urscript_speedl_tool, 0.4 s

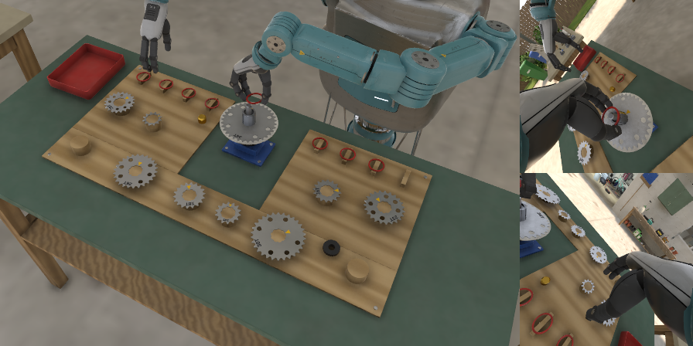R -245 772 982, 0 100 0, -31 0 -95, 76, tips 15 2 125, 23 92 125, 6 92 125. L 0 777 843, 12 98 -12, 82 -17 -54, 38, tips 15 -20 125, 24 -72 125, 6 -73 125. Base. Camera 960, 1 79 62, 100 -2 0

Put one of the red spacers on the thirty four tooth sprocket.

speedl(in_tool([0.000, 0.000, 0.000, 0.00, 0.00, 0.00]), a=5) # right
rq_move(52) # right
set_thumb([0.000, 0.000, 0.000]) # right
set_index([0.000, 0.000, 0.000]) # right
set_middle([0.000, 0.000, 0.000]) # right
speedl(in_tool([-0.006, -0.038, 0.084, -0.01, 0.01, -0.02]), a=5) # left
rq_move(194) # left
set_thumb([0.000, 0.000, 0.000]) # left
set_index([0.000, 0.000, 0.000]) # left
set_middle([0.000, 0.000, 0.000]) # left
set_base([0.000, 0.000, 0.000])
